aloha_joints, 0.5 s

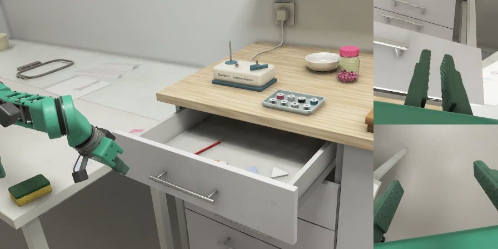R joints -32 -18 90 43 117 153 -80, 403 17 1021, 0 2 -100, 74 -67 -1, 104. L joints 0 -50 50 96 6 -116 126, 288 365 827, 0 54 -84, -100 -1 0, 16. Torso joints 319. Camera 996 -163 1352, -60 67 -44, 77 63 -10
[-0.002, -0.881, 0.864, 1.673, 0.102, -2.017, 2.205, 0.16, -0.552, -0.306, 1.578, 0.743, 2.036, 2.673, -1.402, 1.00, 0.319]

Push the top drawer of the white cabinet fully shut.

[0.026, -0.752, 0.694, 1.480, -0.316, -1.745, 2.203, 0.00, -0.552, -0.307, 1.578, 0.743, 2.037, 2.674, -1.402, 1.00, 0.319]
